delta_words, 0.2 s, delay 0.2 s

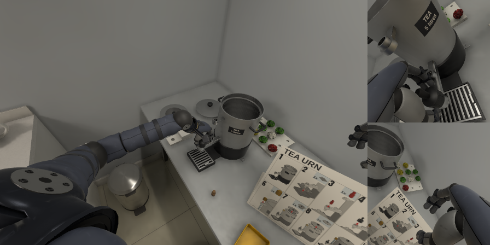R 398 311 210, 0 100 0, 33 0 94, 41, tips 15 19 124, 23 75 126, 6 75 126, -10 40 66, -22 39 60. L 85 606 472, 0 100 0, -77 0 -64, 40, tips 15 -19 125, 24 -74 125, 6 -74 125, -10 -40 66, -21 -39 60. Base. Camera 762, 0 71 70, 100 0 0

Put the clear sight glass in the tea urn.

R right 0t500500500r500500500l500500500 L up 1 ccw 26 close 1t501500500i500501500m500500500r500500500l500500500 B500500500
